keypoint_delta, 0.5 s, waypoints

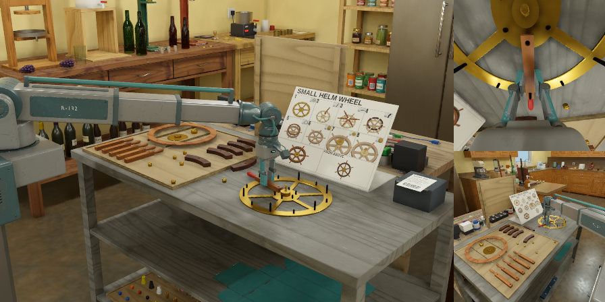R 133 679 1624, 0 100 0, -83 0 -56, 17. Camera 703, 0 33 94, 100 0 0

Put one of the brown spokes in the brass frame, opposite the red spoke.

R500502500511500507489500493
